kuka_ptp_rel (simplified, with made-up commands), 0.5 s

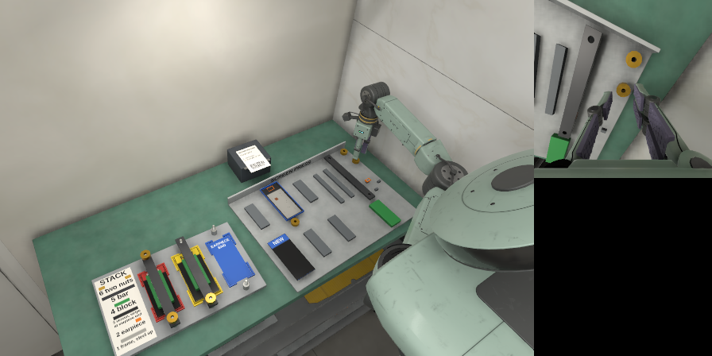R joints 70 96 -85 65 -87 97 -30, 736 -385 66, 0 0 -100, 44 -90 0, 34. Torso joints 589. Base. Camera 62 479 1021, 56 -39 -73, -53 -84 4

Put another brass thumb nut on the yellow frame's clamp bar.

PTP_REL {A1 0.47, A2 -2.24, A3 -1.43, A4 1.08, A5 -1.37, A6 -2.29, A7 -4.23}
